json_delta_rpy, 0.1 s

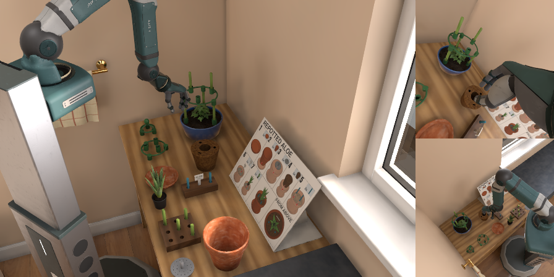R 477 -121 300, -1 2 -100, 94 -34 -1, 24, tips 15 27 125, 21 66 126, 4 67 125. Base. Camera -568 -1023 1164, 65 47 -60, 57 -82 -3

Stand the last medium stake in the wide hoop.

{"arm": {"position": {"x": -21.2, "y": -11.3, "z": -4.1}, "rotation": {"roll": -0.4, "pitch": -0.1, "yaw": -2.8}, "grip": 0.26}}
